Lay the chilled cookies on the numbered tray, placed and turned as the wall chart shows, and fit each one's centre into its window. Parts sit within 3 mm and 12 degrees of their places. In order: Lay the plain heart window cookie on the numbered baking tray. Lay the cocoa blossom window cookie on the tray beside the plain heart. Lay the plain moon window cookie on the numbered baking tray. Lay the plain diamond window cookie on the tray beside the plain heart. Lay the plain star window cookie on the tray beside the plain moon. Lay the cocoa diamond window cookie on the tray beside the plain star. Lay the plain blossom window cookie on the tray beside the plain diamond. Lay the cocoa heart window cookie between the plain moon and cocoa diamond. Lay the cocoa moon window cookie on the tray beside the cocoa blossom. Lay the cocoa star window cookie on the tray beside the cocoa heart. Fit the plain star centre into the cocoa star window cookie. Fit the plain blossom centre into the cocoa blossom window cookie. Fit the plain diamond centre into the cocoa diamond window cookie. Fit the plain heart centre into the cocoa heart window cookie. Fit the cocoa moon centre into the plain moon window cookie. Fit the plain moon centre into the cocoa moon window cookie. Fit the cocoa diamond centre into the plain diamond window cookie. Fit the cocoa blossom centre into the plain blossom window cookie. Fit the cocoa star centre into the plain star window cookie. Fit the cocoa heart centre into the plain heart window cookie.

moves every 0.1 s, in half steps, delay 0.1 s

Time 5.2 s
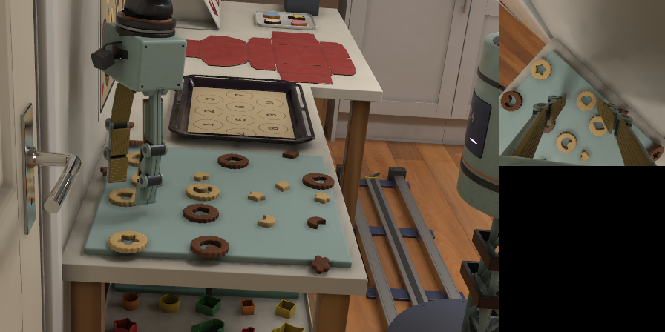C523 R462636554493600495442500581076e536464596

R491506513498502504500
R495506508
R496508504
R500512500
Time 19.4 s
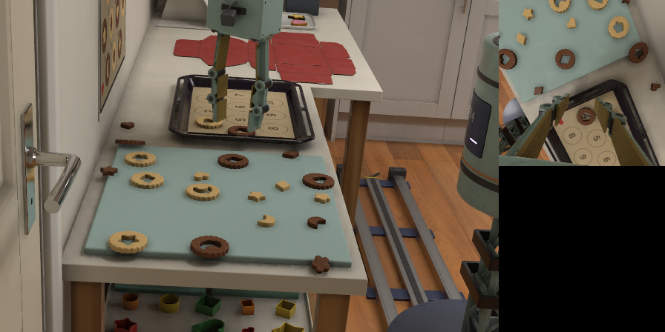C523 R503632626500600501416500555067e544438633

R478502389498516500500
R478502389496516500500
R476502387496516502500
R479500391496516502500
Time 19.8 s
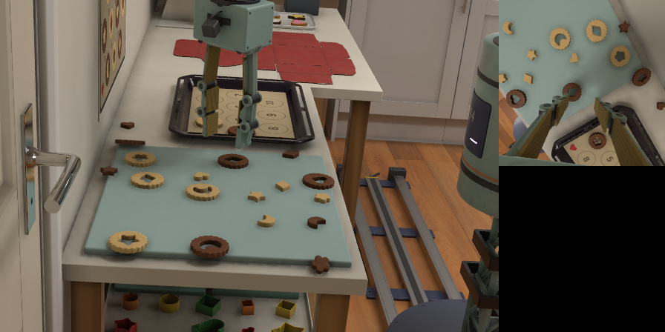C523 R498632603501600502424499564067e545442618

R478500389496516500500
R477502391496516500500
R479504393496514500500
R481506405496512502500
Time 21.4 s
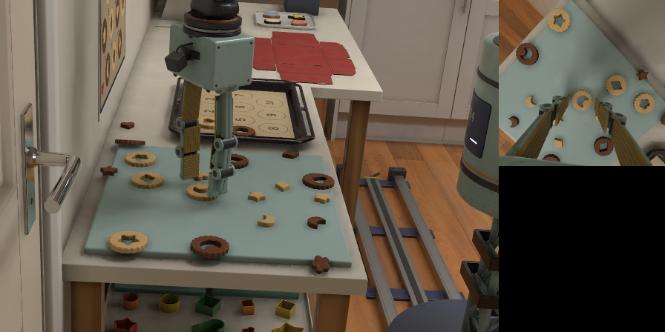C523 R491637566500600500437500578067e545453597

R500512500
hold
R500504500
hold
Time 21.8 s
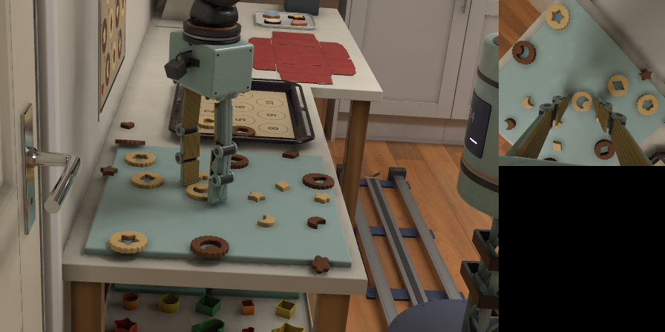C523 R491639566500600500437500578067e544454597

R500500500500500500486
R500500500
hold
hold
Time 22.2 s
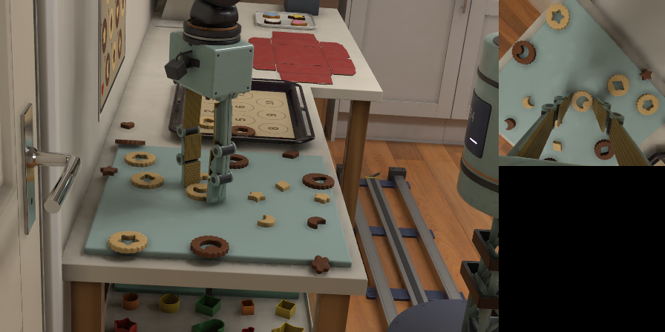C523 R491639566500600500437500578055e544454597

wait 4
R500490500
R500480504
R499468520
R499466542500502500500
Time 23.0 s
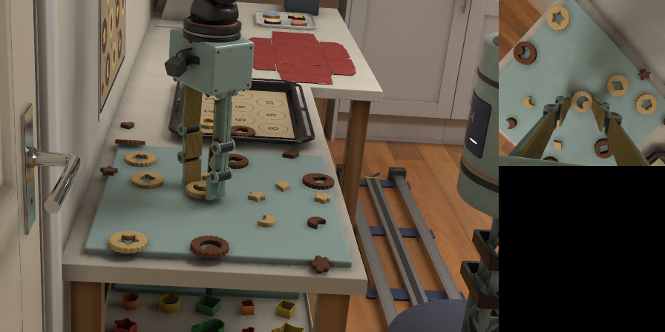C523 R491637566500600500437500578055e546451599

R499472574500504500500
R499484598500504498500
R498494614500504498500
R500498616500504498500
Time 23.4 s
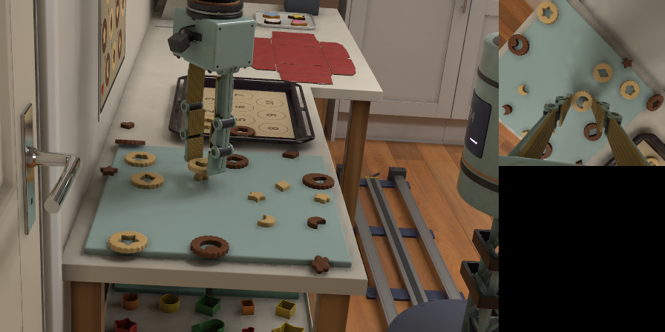C523 R490632583500600499439500579055e545445611

R500498616502504500500
R498498614502506500500
R498502614
R500502616504504498500
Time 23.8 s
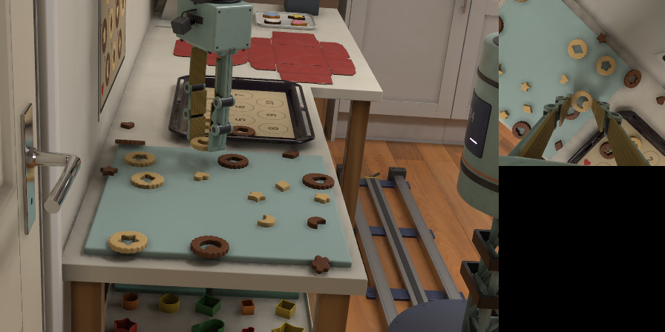C523 R490631607500600498442501582055e542442627

R498500616504504500500
R498498614504506500500
R498498614
R500500616504504500500
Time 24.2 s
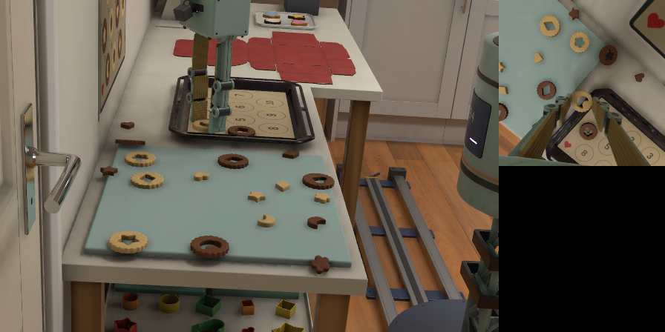C523 R490631631500600498445501583055e539440644

R500502616504504500500
R498500616504506500500
R498500614
R498500616504504500500
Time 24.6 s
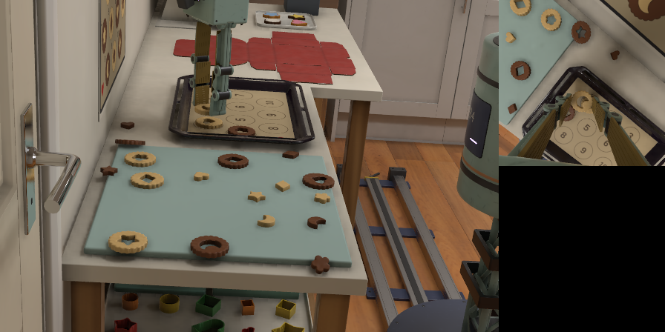C523 R489631655500600498447501585055e539439660

R498502616504504500500
R498502616504506500500
R498502614
R498504610504504500500
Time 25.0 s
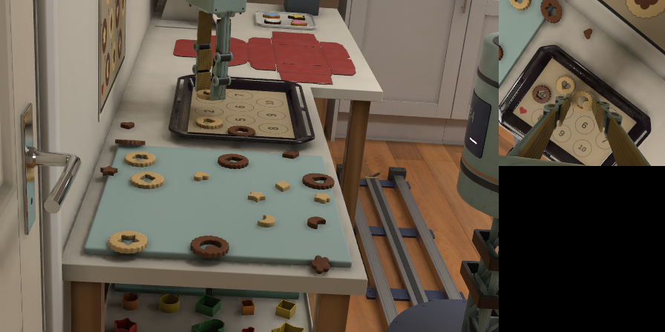C523 R489632679500600498450502587055e539440677

R499516598504504500500
R499524578504504500500
R497532548
R498530522
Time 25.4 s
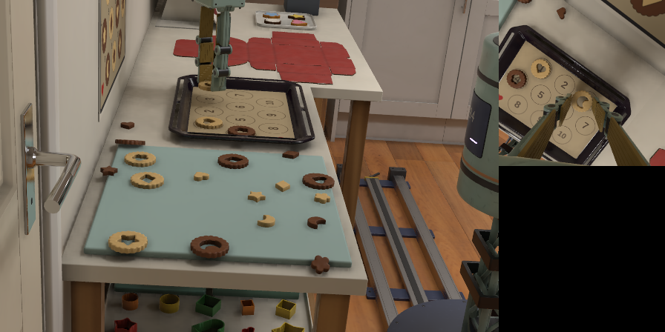C523 R489635698500600498452502588055e537444689

R498520504
hold
R500500500
hold
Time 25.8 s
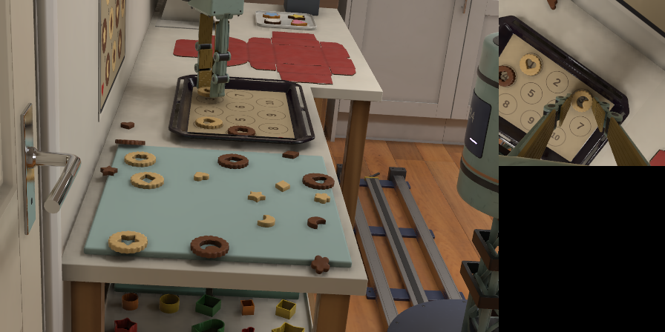C523 R489638699500600499452501588055e536446689

hold
hold
R500508500
R500516500
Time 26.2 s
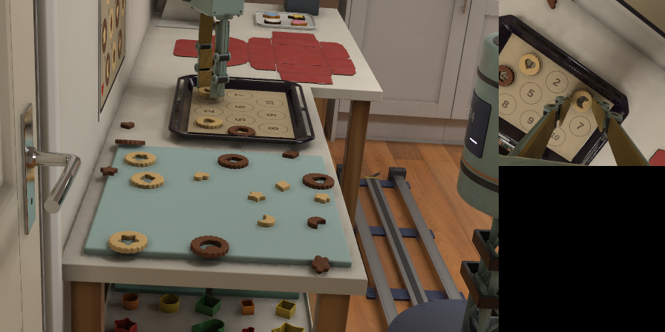C523 R489639699500600500452500588055e535446689

R500518500
R500512500
hold
R500502500500498500506
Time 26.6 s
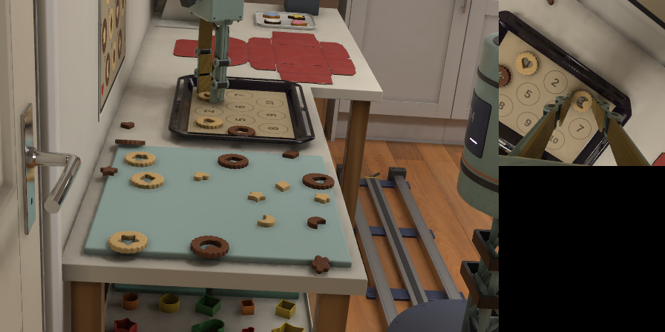C523 R488642699500600500452500588055e534448690

hold
hold
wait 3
R500490500
R500480498500502500506
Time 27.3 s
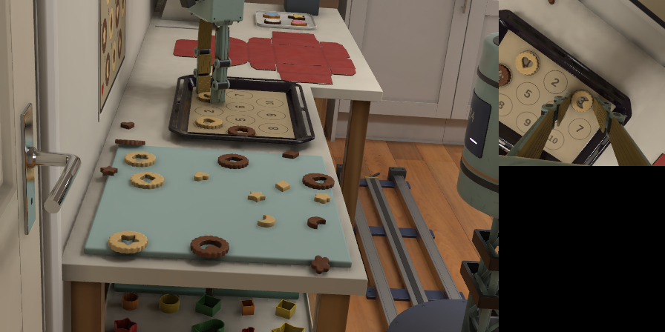C523 R489642699500600500451500587061e534448690

R499466486500506500500
R494460468500512500500
R488464437500518500500
R484474409500522500500
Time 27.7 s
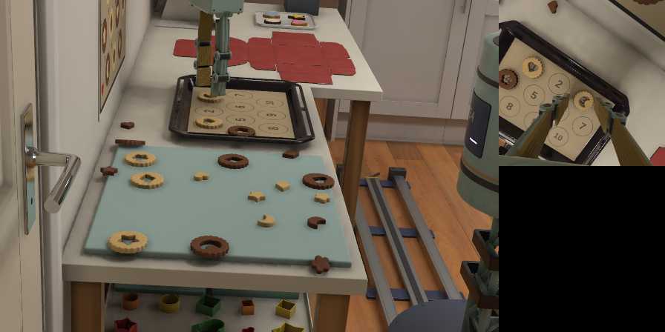C523 R488634695499600500457500590067e538442684

R481490393500524498500
R481496391500526498500
R479500393498526500500
R481502391498526500500
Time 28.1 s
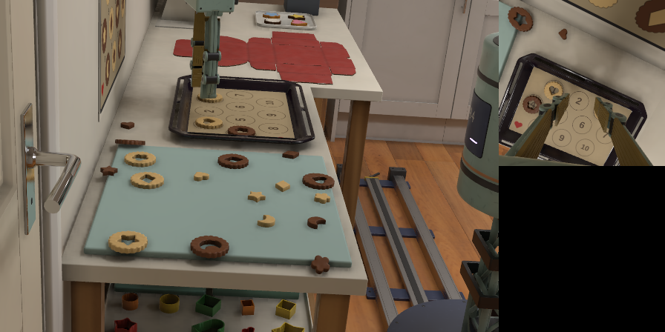C523 R484632673500600501474499597067e536442667

R481500391498524500500
R480502389496524500500
R481500391496524500500
R481500391496526500500
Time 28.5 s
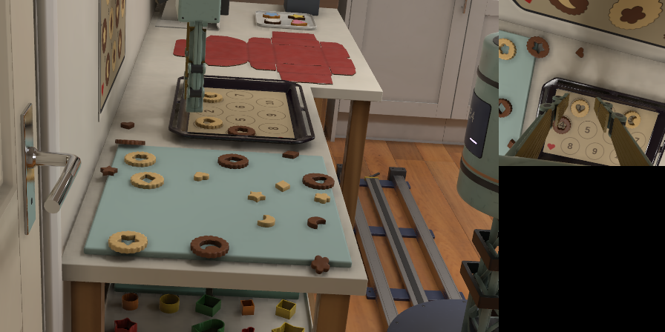C523 R480632651500600501492499600067e535444652

R481500391496526500500
R481500391496524502500
R481502391496524502500
R481502391496524500500
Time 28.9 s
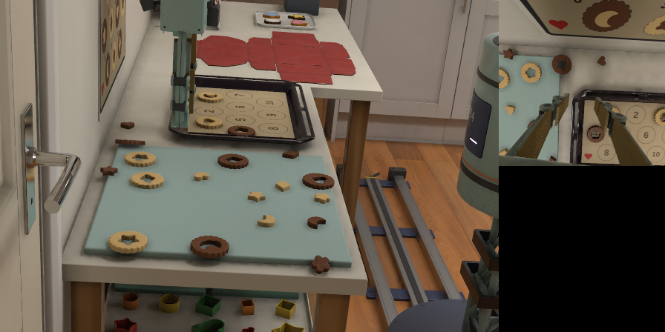C523 R476632628500600501511499599067e535446637

R479500391496524500500
R481500391498524500500
R481500391498526502500
R481502391496526502500
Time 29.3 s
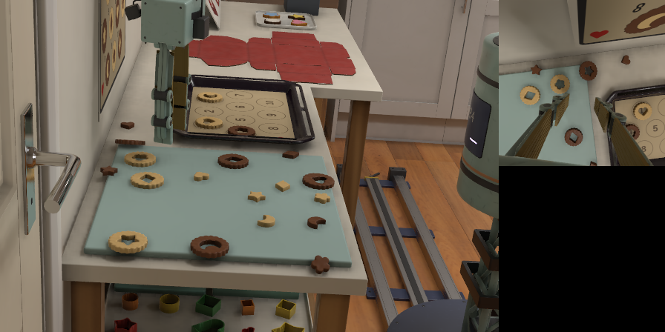C523 R472632605501600502529498596067e535451622

R481502393496524502500
R481502397496522502500
R484506407496520502500
R487510425496518500500
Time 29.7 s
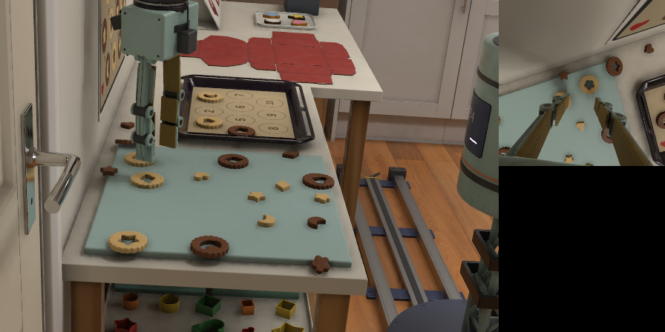C523 R468632583500600502546498589067e536456610

R491518453496512500500
R494520474496506502500
R497516492
hold
